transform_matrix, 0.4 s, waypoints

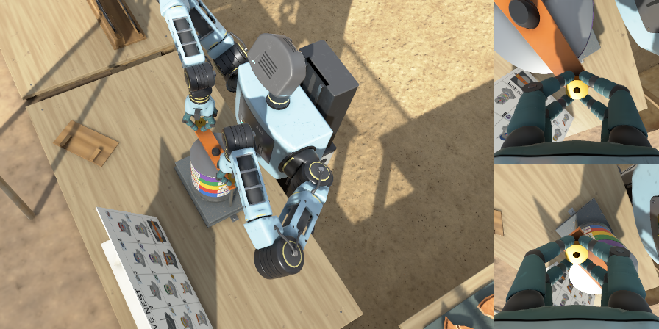R 247 -104 255, 0 1 -100, -81 58 0, 5, tips 19 -10 130, 19 10 130, -19 11 130, -19 -11 130. L 244 103 255, 0 0 -100, -85 52 0, 5, tips 19 11 129, 19 -11 129, -19 -11 129, -19 12 130. Base. Camera 575 594 1458, -28 -37 -88, -87 48 8
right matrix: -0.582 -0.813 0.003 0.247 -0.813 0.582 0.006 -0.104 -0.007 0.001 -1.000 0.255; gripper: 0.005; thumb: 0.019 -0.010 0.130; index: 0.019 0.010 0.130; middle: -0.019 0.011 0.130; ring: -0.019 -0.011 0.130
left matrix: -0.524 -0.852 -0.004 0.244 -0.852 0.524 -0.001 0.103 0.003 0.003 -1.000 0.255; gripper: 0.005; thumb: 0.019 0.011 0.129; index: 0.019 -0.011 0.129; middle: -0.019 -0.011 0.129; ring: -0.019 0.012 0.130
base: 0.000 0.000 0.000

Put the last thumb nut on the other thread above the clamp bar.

right matrix: -0.931 -0.365 -0.003 0.247 -0.365 0.931 0.005 -0.104 0.001 0.006 -1.000 0.255; gripper: 0.020; thumb: 0.019 -0.020 0.130; index: 0.019 0.020 0.130; middle: -0.019 0.020 0.130; ring: -0.019 -0.020 0.130
left matrix: -0.903 -0.429 -0.005 0.244 -0.429 0.903 0.001 0.105 0.004 0.003 -1.000 0.254; gripper: 0.018; thumb: 0.018 0.019 0.130; index: 0.019 -0.019 0.130; middle: -0.019 -0.019 0.130; ring: -0.019 0.019 0.131
